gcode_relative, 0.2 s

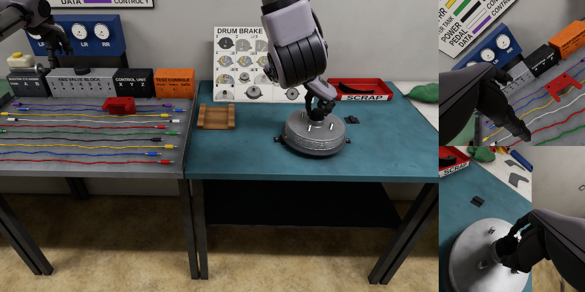R 238 -519 117, 0 0 -100, -14 -99 0, 22, tips 15 21 124, 23 72 125, 5 45 63, -12 43 56, -28 40 51. L 335 328 261, 0 0 -100, -100 0 0, 96, tips 15 12 123, 26 -105 124, 5 -106 125, -16 -106 122, -40 -102 103. Base. Camera -586 -227 635, 78 3 -63, 3 -100 -1

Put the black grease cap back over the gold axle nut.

T1 G91 G1 X0.1 Y-0.1 Z0.4 A0.0 B0.0 C0.0 S8.2
T1 M100 (thumb) -4.8 -24.5 7.9
T1 M100 (index) 2.0 23.4 8.2
